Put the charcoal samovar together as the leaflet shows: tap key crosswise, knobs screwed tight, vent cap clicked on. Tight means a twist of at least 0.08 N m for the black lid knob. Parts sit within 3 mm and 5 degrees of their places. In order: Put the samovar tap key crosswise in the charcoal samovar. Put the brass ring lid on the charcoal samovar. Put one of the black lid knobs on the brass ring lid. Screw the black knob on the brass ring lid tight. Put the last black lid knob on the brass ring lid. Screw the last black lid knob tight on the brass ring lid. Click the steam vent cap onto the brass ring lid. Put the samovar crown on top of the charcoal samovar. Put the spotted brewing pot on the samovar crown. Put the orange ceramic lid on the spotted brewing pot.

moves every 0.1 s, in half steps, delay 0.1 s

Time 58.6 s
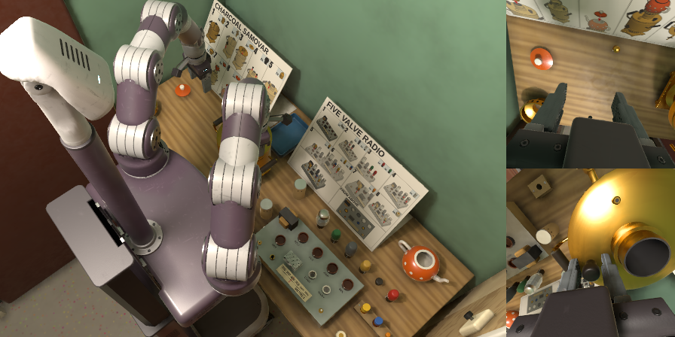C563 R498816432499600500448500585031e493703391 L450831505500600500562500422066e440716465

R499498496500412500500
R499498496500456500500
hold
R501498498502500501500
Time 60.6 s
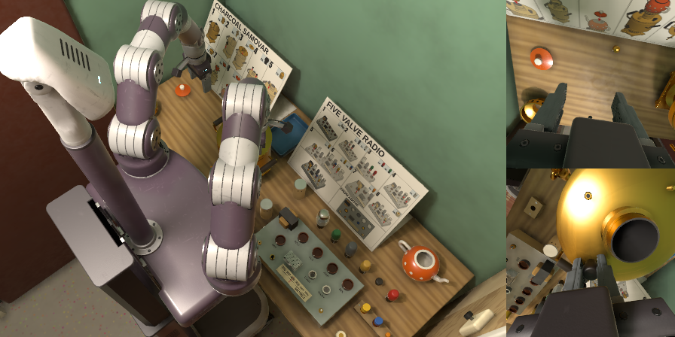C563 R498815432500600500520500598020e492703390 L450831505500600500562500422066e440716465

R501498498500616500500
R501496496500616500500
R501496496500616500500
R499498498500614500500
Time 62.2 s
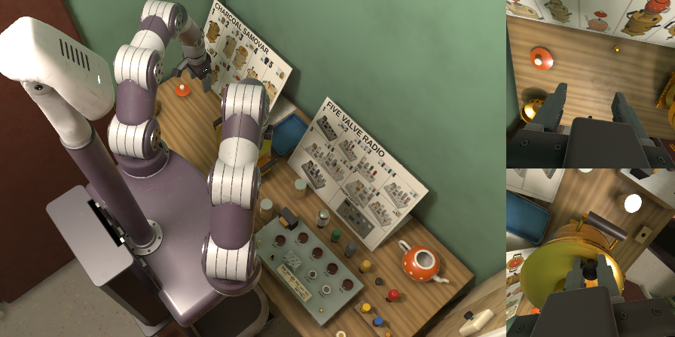C563 R498816432500600500463500407020e492703390 L450831505500600500562500422066e440717465

R499498498498542499500
R499498498498538499500
R499498498500538500500
R501498496500536500500
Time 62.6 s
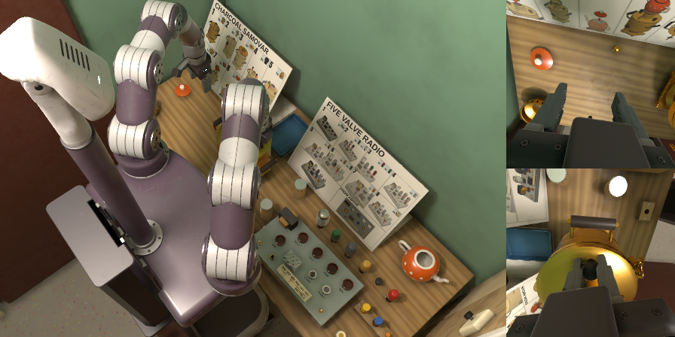C563 R498816432500600500436500423020e492703390 L450831505500600500562500422066e440717465

R501498496500522500500
hold
hold
R499496498500500500515
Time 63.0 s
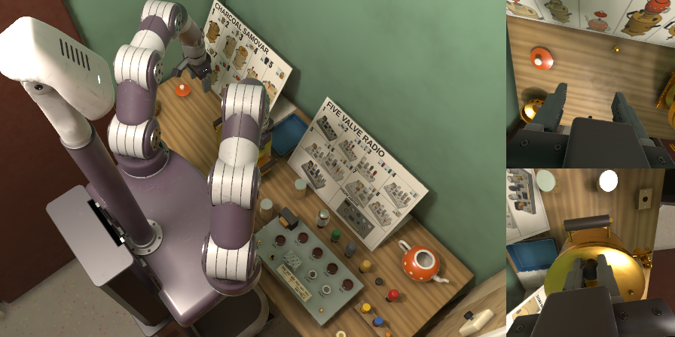C563 R498816432500600500426500433020e492703390 L450831505500600500562500422066e440716465

R499496498500500500512
hold
hold
R499500496500492500500
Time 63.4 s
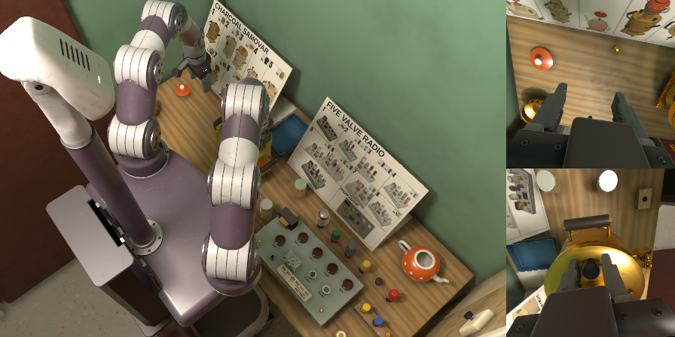C563 R498815432500600500426500433032e492703390 L450831505500600500562500422066e440716465

R499500496500456500500
R501498498500416500500
R501498498499396502500
R499498498499392502500
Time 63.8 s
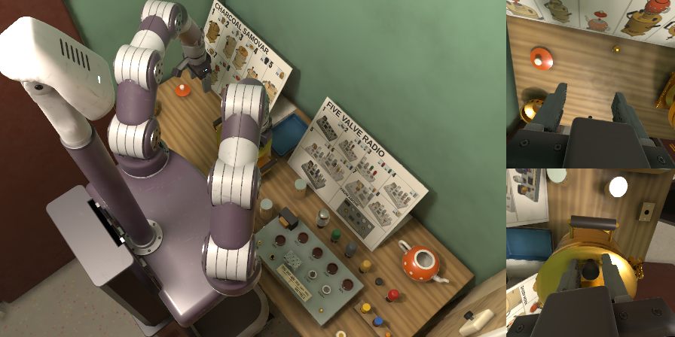C563 R498815432501600500459500409032e492703390 L450831505500600500562500422066e440716465

R499498496501392502500
R501498498502390501500
R501498498500390500500
R499498498500392500500
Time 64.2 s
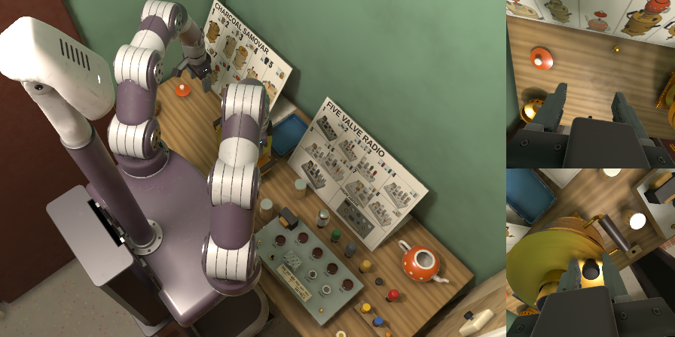C563 R498815432500600500536500407032e492703390 L450831505500600500562500422066e440716465

R499498496499392502500
R499498496499390502500
R501498498500390500500
R501498498500392500500
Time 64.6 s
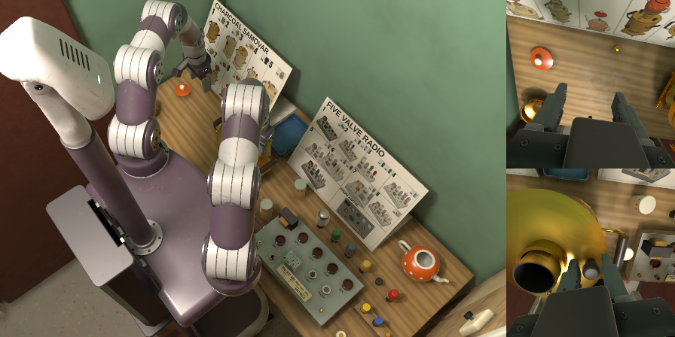C563 R498815432500600500592500460032e492703390 L450831505500600500562500422066e440716465

R499498498500392500500
R499498496499392502500
R499498496499390502500
R501498498502392501500
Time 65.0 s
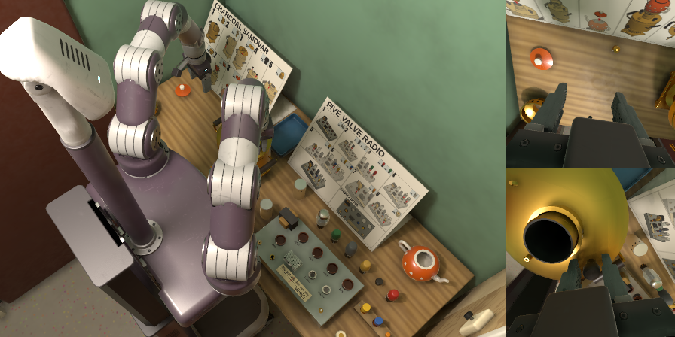C563 R498815432500600500593500536032e492703390 L450831505500600500562500422066e440716465

R501500498502392501500
R499500496500398500500
R499498496500434500500
hold
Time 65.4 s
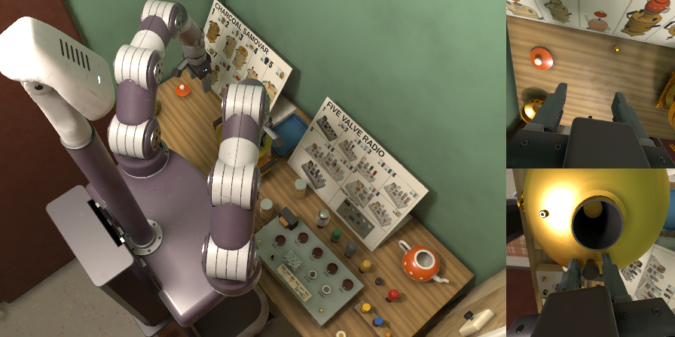C563 R498816432500600500544500590032e492703390 L450831505500600500562500422066e440716465

hold
hold
R499500498500500500468
hold
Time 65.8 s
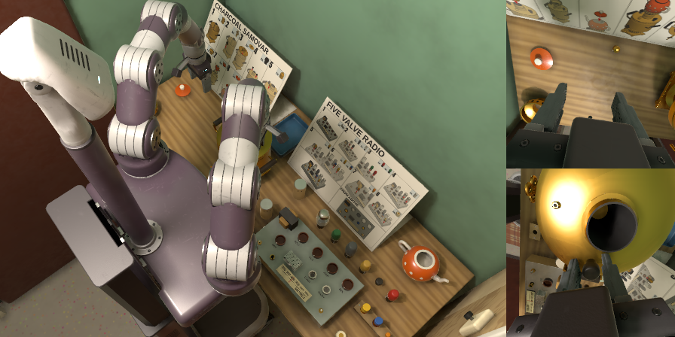C563 R498815432500600500540500592027e492703390 L450831505500600500562500422066e440716465

hold
R501498496
R501498496500524500500
R501498496500566500500
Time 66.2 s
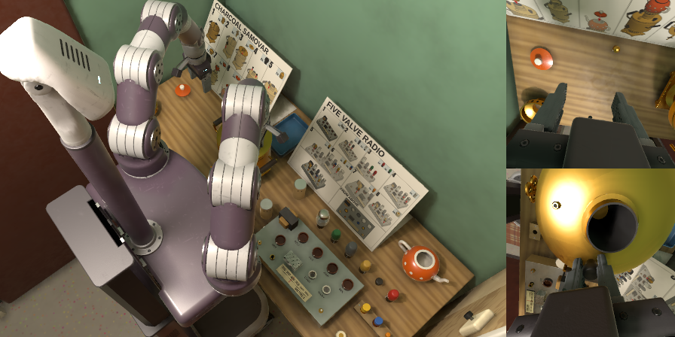C563 R497816432500600500545500589021e493703390 L450831505500600500562500422066e440717465

R501498498500598500500
R501498498500608500500
R501498496501608498500
R501498496501608498500
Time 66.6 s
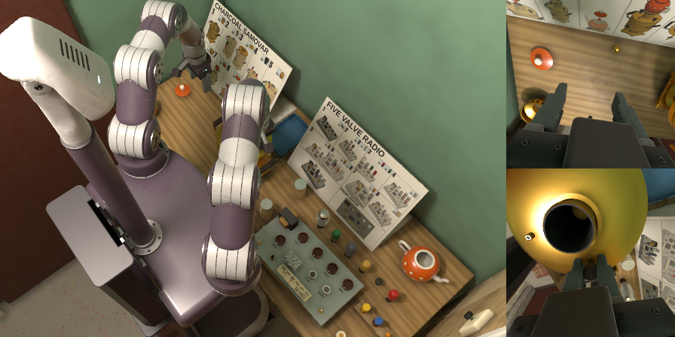C563 R498816432500600501594500535021e493703390 L450831505500600500562500422066e440716465

R501498498500608500500
R501498498500608500500
R501498498499610498500
R499498498499610498500
